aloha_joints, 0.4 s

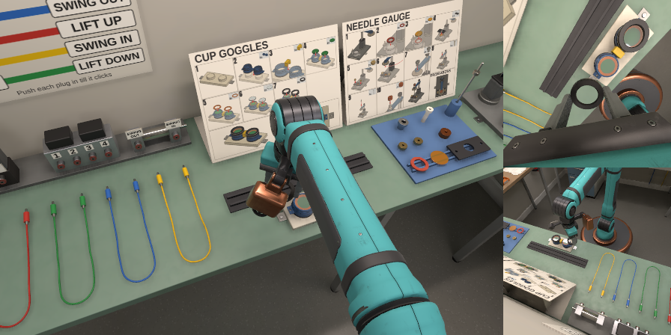R joints 5 -8 106 1 82 -148, 569 -47 118, 0 1 -100, -60 -80 -1, 58. Camera 152 186 821, 56 -21 -80, -30 -95 3
[0.096, -0.145, 1.857, 0.010, 1.426, -2.590, 0.52]

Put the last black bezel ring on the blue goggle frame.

[0.210, -0.142, 1.916, -0.001, 1.364, -2.837, 0.44]
